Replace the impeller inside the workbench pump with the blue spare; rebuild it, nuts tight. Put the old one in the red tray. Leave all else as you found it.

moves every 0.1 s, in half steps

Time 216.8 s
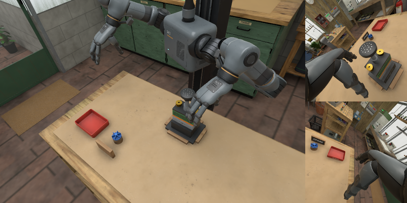C546 R437617434500600500413500451096t517487622i529606624m506607625r482607621e437595529 L531634362500600500587500549096t517513622i529394623m506393625r482393621e609647402

hold
R500494500 L500494500
R500482500e500484500 L500482500e500484500
R500468500e500466500 L500468500e500468502
R500456502e500456500 L500456502e500456500
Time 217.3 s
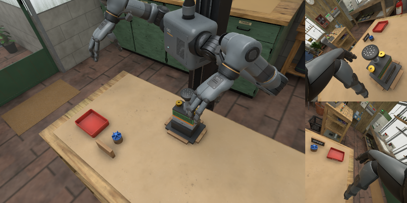C546 R437612434500600501413500451096t517487622i529606624m506607625r482607621e437591528 L531629362500600500587500549096t517513622i529394623m506393625r482393621e609643402

R500446502e502454500 L500446502e497452496
R500448500e502454500 L500448500e497454496
R500458500e500458500 L500458500e500458500
R500462500e500460500 L500462500e502460502
R500462500e500462500 L500462500e500462500
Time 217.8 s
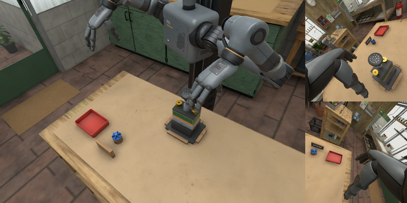C546 R437599434500600501413500451096t517487622i529606624m506607625r482607621e437579528 L531616362500600500587500549096t517513622i529394623m506393625r482393621e609630401

R500462500e500462500 L500460500e500462500
R500470500e498464502 L500468500e503466504
R500484500e496476503 L500484502e505478507
hold
hold
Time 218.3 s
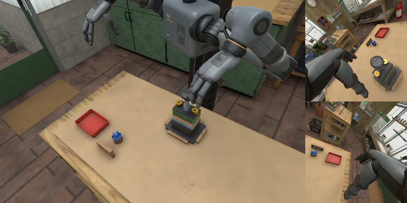C546 R438594434500600500413500451096t517487622i529606624m506607625r482607621e437572528 L531611362500600500587500549096t517513622i529394623m506393625r482393621e610623402

hold
hold
R500498502 L500498500
B500500505
B498500516
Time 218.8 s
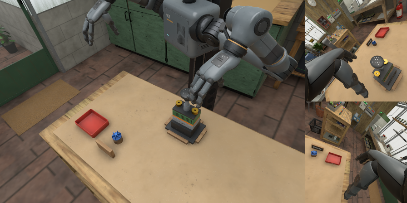C546 R438594433500600500413500451096t517487622i529606624m506607625r482607621e437572528 L532610362500600500587500549096t517513622i529394623m506393625r482393621e610623402

B497500531
R506498497 L506500499 B495500545
B494500556
L506500500 B493500565
R502500500 B493500570
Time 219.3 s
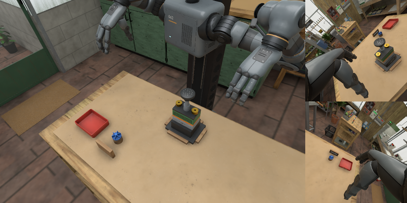C546 R455594417500600501423500437096t517487622i529606623m506607625r482607621e437572510 L560611363500600500578500563096t517513622i529394623m506393625r482393621e630623417

B493499573
B493499573
B493499570
B493499565
R500498502 B494500555
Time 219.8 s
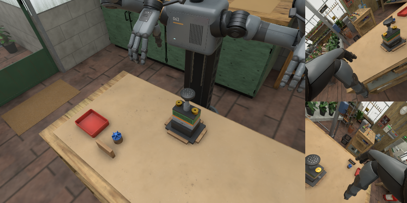C546 R489594398500600501444500417096t517487622i529606624m506607625r482607621e444572484 L605611376500600500556500583096t517513622i529394623m506393625r482393621e654623445

B495500545
B497500532
R496500500 B498500518
R496500500 L494500498
R493500501
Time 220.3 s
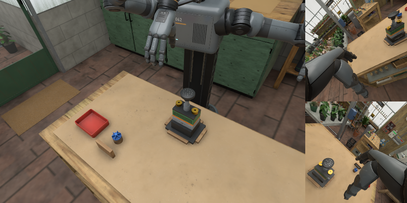C546 R499594394500600501451500413096t517487622i529606623m506607625r482607621e449571474 L616611382500600500549500587096t517513622i529394623m506393625r482393621e662623458

hold
R500500500
hold
hold
hold
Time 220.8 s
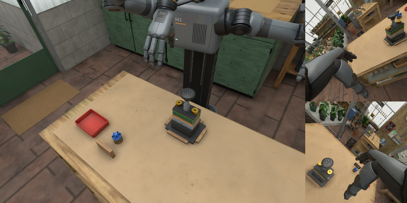C546 R499594394500600501451500413096t517487622i529606624m506607625r482607621e448572474 L616611382500600500549500587096t517513622i529394623m506393625r482393621e662623457

hold
hold
E486502
E459506
E425511
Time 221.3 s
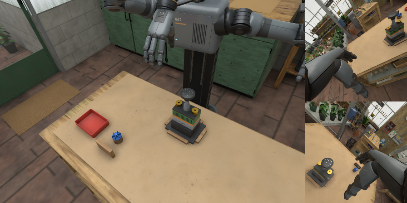C546 R499594394500600501451500413096t517487622i529606624m506607625r482607621e448572474 L616611382500600500549500587096t517513622i529394623m506393625r482393621e662623457

E396515
E381517
E382517
E401514
E433509
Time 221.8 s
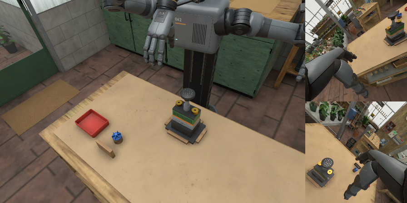C546 R499594394500600501451500413096t517487622i529606624m506607625r482607621e448572474 L616611382500600500549500587096t517513622i529394623m506393625r482393621e662623457

hold
hold
hold
hold
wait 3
Lm500503500
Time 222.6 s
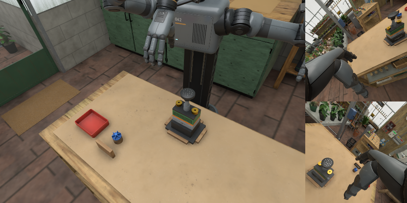C546 R499594394500600501451500413096t517487622i529606623m506607625r482607621e448572474 L616611382500600500549500587096t517513622i529394623m506393625r482393621e662623457

Lm500519498r501513502
Lm500547484r504545493
Li500501500m500555461r505560469
Lm500538456r503546451
Lm500515469r501520456
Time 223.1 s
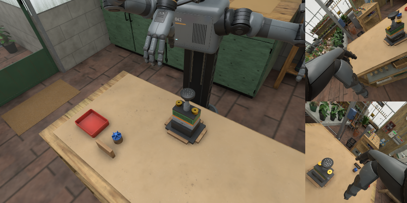C546 R498594394500600501451500413096t517487622i529606624m506607625r482607621e448572474 L616611382500600500549500587071t517513622i529395624m506455582r487458582e662623457

hold
hold
Lm500500499r500500497
Rm500497500 Lr500500499
Rm500480498r501487501
Rm500453484r503461495
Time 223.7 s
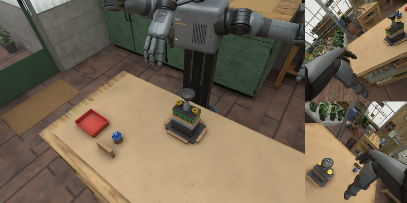C546 R498594394500600501451500413096t517487622i529606624m506600624r482603622e448572474 L616611382500600500549500587071t517513622i529395624m506456575r487460567e662623457

Ri500499500m500445461r505440469
Rm500462456r503451452
Rm500486469r501477455
Rm500497487
hold
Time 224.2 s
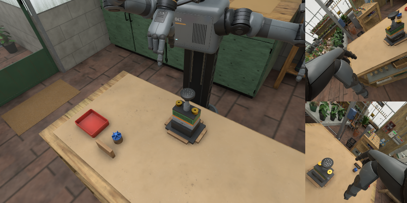C546 R499594394500600501451500413071t517487622i529605624m506544576r487540569e448572474 L616611382500600500549500587071t517513622i529395624m506456575r487460567e662623457

Rt500501500i500497501r500500497 Lt500499500i500503501
R496514500498502494500t500506502i499489502 L483504496501500504500t500494502i499512502
R490532497494508490500t500512502i498484501 L462512491505500507500t500488502i498516501
R482554492491512482500t500514501i499487500 L438518484508500510500t500486501i499513500
R476574488488516475500t500511500i499490500 L418524479511498511500t500489500i499510500
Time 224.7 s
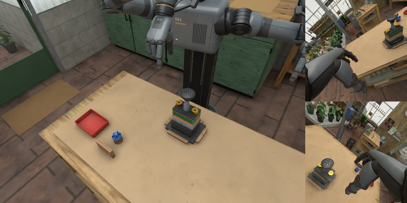C546 R497601393507600496447501415051t517499624i527589625m506544575r487540567e444576476 L608613380495600504549499587051t517501624i527411625m506456575r487460567e661622455

R478582489485518474500t500509499i499489500 L409528478511498513500t500491499i499512500
R483582490485518474500t500511500i499488500 L409528478510498515500t500489500i499512500
R496578491485518474500t500513500i499489500 L412528479510498515500t500487500i499511500
R508574493485518474500t500511500i499489500 L412528479510498515500t500489500i499510500
R522568491485516474500t500508500i500495500 L411528477510498515500t500492500i500505500
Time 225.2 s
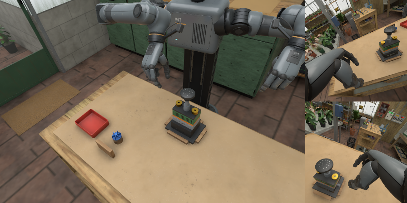C546 R495623390530593479433505426026t517516624i526572625m506544575r487540567e434590481 L583620374483597515548495587025t517484624i526428625m506456575r487460567e659612446

R530564490485516474500t500508500i500496500 L411528477511498517500t500492500i500504500e486448469
R533554491489514478500t500499500i500496499 L411528477511498517500t500501500i500504499
R530540494491512484500t501513497i499483495m500500498r500500498 L411528477510498515500t501487497i499517495m500500498r500500498
R519522499494508490500t500502500i500499500m500500499r500500501 L409528476509500516500t500498500i500500501m500500499r500500499
R507506502499502496500t500509499i499495499r500501500 L407528477509500516500t500491499i499505499
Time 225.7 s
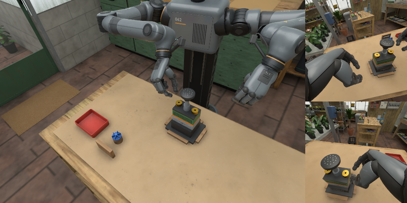C546 R503635388542584467427510433010t517526623i525559622m506544574r487540566e434598479 L560627369471592525548492587009t517474623i525441623m506456574r487460566e652594436

R500500500t499498501i501508502m500500501r500500501 L408526479510498515500t499502501i501492502m500500501r500500501
L409526478510496515500
L421524480508498514500
L440518483505498513500
L464510491504498509500
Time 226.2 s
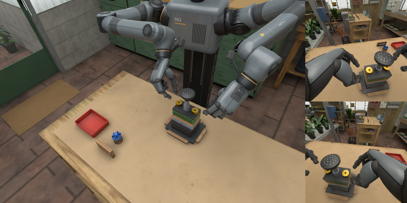C546 R503635388543584466426511433014t517525623i525567625m506544575r487540567e434598479 L537634364460585533549489587014t517475623i525433625m506456575r487460567e631569428

L488504496
R501498502
hold
hold
hold
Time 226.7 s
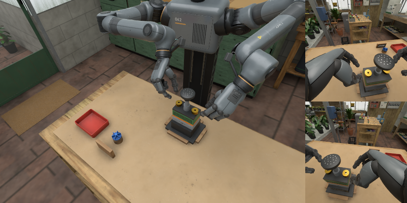C546 R503635388543584466427510433014t517525624i525567625m506544575r487540567e434598479 L534635363457584534548490587014t517475623i525432625m506456575r487460567e630569427

R503514492 L491514510500502500500
R506528487 L483528517
R506530489 L484530515
R509524494 L487522505
R517516510 L479516491
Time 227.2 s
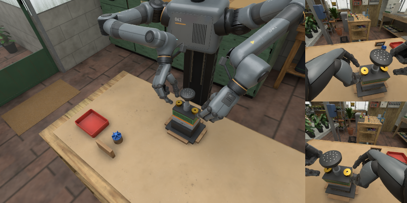C546 R505641385543584467427511433014t517525624i525567625m506544575r487540567e436601477 L531641365457584534549489587014t517475623i525432625m506456575r487460567e627568426

R527510519 L473512485
R526506496 L473506507e482498492
R524502469 L476500531e499494503
R541502477 L462500524t504498500e480488497
R545502495 L457502506t506495500e467488492
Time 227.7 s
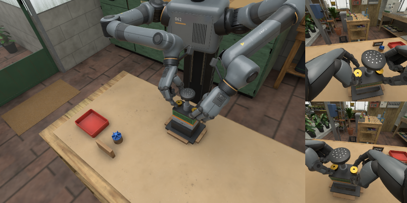C546 R512642383542584466426510434019t517525624i526576626m506544575r487540567e440601472 L524642368458584534549489587021t514482624i525432625m506456575r487460567e621566424

R507502474i499490499 L495500526e514500509
R466500451i499488499 L539496549t503490499e564510531
R460498481i499495499 L546496523t501496500
R470496523i500501500 L534498482t499500500
R460498518t499504499 L536502477
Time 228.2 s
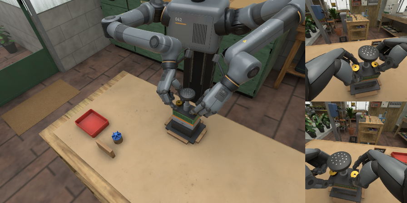C546 R508642380543584466427510433018t517521624i525566625m506544575r487540567e439602473 L528642371457584534549490587016t518474624i526426626m506456575r487460567e628569427

R456500503500502500500t499505499 L540502493i499508498
R495500526t500508499 L507502474t499501500i499510498
R539498554t502508499 L466502451i499512498
R542500524t501502500 L454500482i500504499
R528502478t500499500 L463500521i500499500
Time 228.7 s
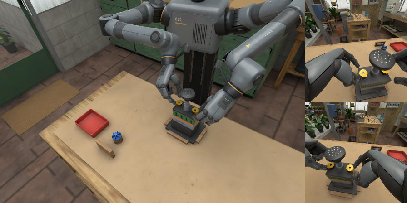C546 R508642386542584465426510434014t517527623i526570625m506544575r487540567e437601475 L528642365458584534549489587015t513477623i525435624m506456575r487460567e624569424

R539500480 L461498522i500497501
R543500496 L459500505t506495500
R507502476i499491499 L495498526t505492499e512498508
R466502451i499488498 L537496550t503490499e563512529
R462498481 L546498523t501496500
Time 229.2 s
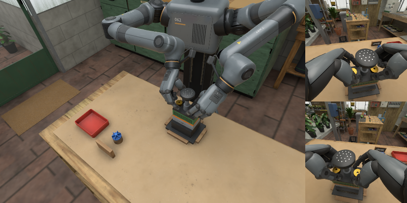C546 R510643378543584466426511433016t517523623i525567625m506544575r487540567e442602470 L525642373458584534549489587014t518475623i525432625m506456575r487460567e626567426

R472496522i500501500 L534500482t499500500
R459500516t500504500 L538502476t499502500
R456502503t500505500 L541502490t499502500i500508498
R495500526 L508502471i499510498
R540498553t501508499 L467502451i499512498
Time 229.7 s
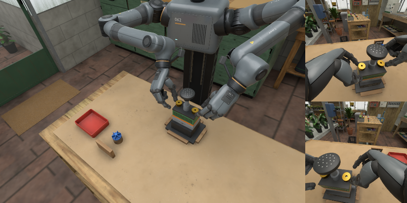C546 R504642383543584466426511433015t516524624i525568625m506544575r487540567e436602476 L532642368457584534549490587015t517475624i526431625m506456575r487460567e631571426

R542500524t501502499 L454500482i500504499
R528502478t500499500 L464500523i500499500
R539500480i500497500 L461498522
R545500495 L459500505t505494500i500498501
R507502474i499490499 L497500525t504491500
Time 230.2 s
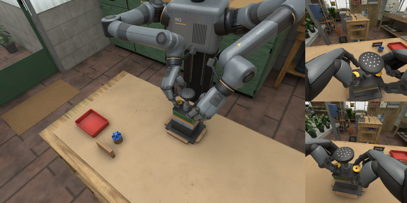C546 R513642383542584466426510434019t517525624i526577626m506544575r487540567e441601470 L523642368458584534549489587021t515482624i525433624m506456575r487460567e620567423

R466502451i499487498 L539498549t503490499
R460498481i499495499 L546496525t501496499
R472496522i500501500 L534498482t499501500
R459498516 L538502476
R456500503t499505499 L542502492i500508498
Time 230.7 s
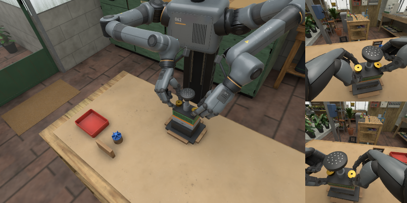C546 R507642381543584466426510433018t517520624i525566625m506544575r487540567e438601474 L529642371457584534549490587016t518474624i526426626m506456575r487460567e630569427

R495500526t500507499i500501500 L507502474i499510498
R540498553t502508499 L466502451i499511498
R542500524t501502500 L454502482i500504500
R528502478t501499500 L464500523i500499501
R539500480t500498500 L461498522i500497501
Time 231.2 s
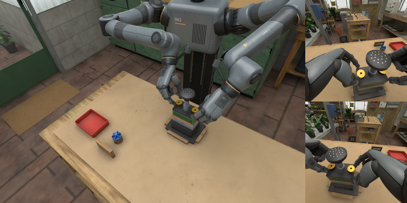C546 R509642384542584465426510434015t517526623i526572625m506544575r487540567e439601473 L526642367458584534549489586018t513480624i525434625m506456575r487460567e623568424

R545500495 L459500505t505494499i500498500
R509502473i499490499 L497498525t504492499e510496509
R467502451i499487498 L539496549t503491499e562504531
R460498481i500495499 L546498525t501496499
R470496523i500501500 L534500482t499500500
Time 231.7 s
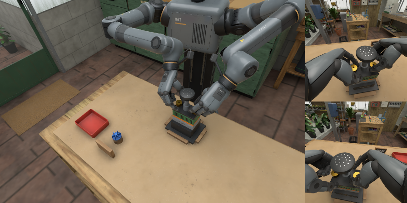C546 R509642378543584466426511433017t517521624i525565624m506544575r487540567e441601471 L527642373457584534549490587014t518473623i526429626m506456575r487460567e628567427

R458500519t499504500 L538502476t499502500
R456500503t499505499 L541502490i499508499
R495500526t499508499e487504516 L509502473i499510498
R540498551t501508499i500501500e497502503 L466502453i499512498
R544500523t501502500 L454500482i500504499
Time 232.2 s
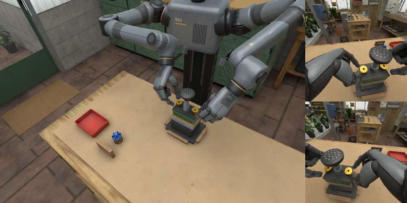C546 R507642386542584466426510433013t516526623i525567625m506544575r487540567e436602476 L530642365457584534549490587013t517475623i525434624m506456575r487460567e626569424

R528500478t501499500 L463500521i500498500
R539500480 L461500522i500497501
R543500496i500495500 L459500505t505494501
R507502474i499490499 L497500525t504491500e512498508
R466502451i499487498 L539498549t502490499e564510531
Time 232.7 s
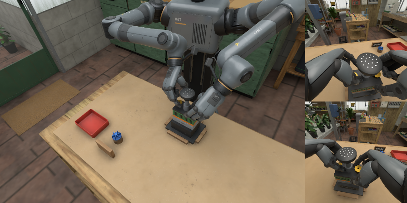C546 R513642381542584466426510434015t517525623i526570625m506544575r487540567e442601470 L522642369458584534549489587016t517477624i525432625m506456575r487460567e621566424

R460500481i500495499 L546496525t501496499
R470498523i500501500 L532498483t499501500
R460500518t499504500 L536502477
R455500501 L545502493i499507498
R481500512t499508499i500501500 L523502487i499510498
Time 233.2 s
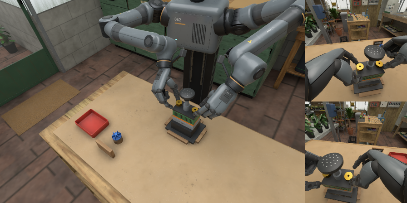C546 R503642381543584466426511433020t516519624i525567625m506544575r487540567e437602475 L532642370457584534549490587018t517475624i526424626m506456575r487460567e633571428

R513498532t500509499 L491502471i499513498
R516498528t500503499 L481500475
Rt500499500 Li500499500
Rt501498500
Li500497501
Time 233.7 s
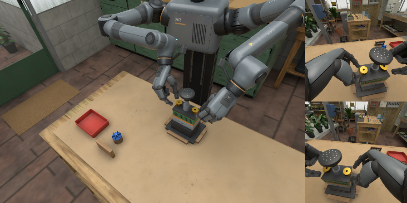C546 R504642385542584466426510433013t516526623i525568625m506544575r487540567e436602477 L531642366457584534549489587013t517475624i525434624m506456575r487460567e628570425

hold
Li500499500
L496500501
hold
hold
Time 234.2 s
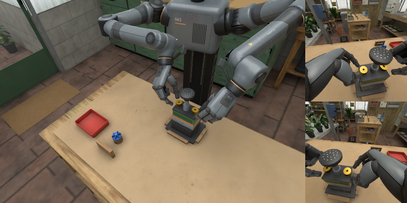C546 R505642385542584466426510433014t517525623i525568625m506544575r487540567e436601477 L531642366457584534549490587014t517475624i525432625m506456575r487460567e628570425

hold
R516500513 L488498485
R528502521 L477498479
R528502495 L474502506
R526500468 L476500531
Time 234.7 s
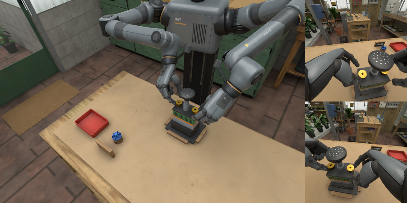C546 R509642385542584465425510434016t517525623i526572625m506544575r487540567e437601475 L527642365458584534549489587018t512479624i525432625m506456575r487460567e624569424

R541500477 L463500521
R545502495i500494500 L459500505t505495499
R507502476i499490499 L497500525t505491499
R464502452i499488499 L537498550t504489498
R458498480i500496499 L544498523t501495499
